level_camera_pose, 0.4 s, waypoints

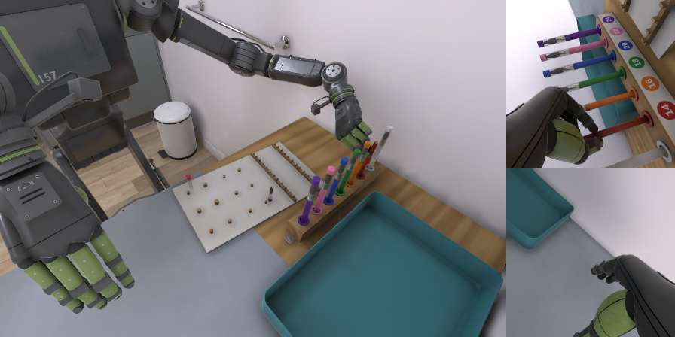R -195 325 152, 0 100 0, 70 0 -71, 96, tips 15 -12 123, 21 106 124, 4 106 125, -13 107 122, -28 104 102. L 305 434 481, 71 48 -51, 57 3 82, 0, tips 16 -35 125, 16 -56 126, 6 -43 68, -10 -41 60, -21 -40 54. Base. Camera 570, 2 73 69, 100 -2 0
R451581288500600500570500429096t500500500i500500500m500500500r500500500l500500500 L576608370571548449557503582000t500500500i500500500m500500500r500500500l500500500 B500500500

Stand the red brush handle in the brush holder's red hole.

L576611370t501494498i501506498m500500501l501500501
